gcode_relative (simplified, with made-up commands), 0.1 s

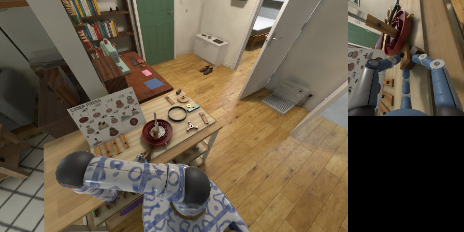R 393 92 62, 53 -75 -38, -22 31 -92, 30, tips 0 -22 146, 20 12 147, -20 12 147. Base. Camera 5 108 854, 55 -36 -75, -55 -83 0

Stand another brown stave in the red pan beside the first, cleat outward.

G91 G1 X0.0 Y0.0 Z0.0 A0.0 B0.0 C0.0 S17.6
M100 (thumb) 0.0 3.6 0.3
M100 (index) -2.7 -2.2 -0.3
M100 (middle) 2.7 -1.6 0.2
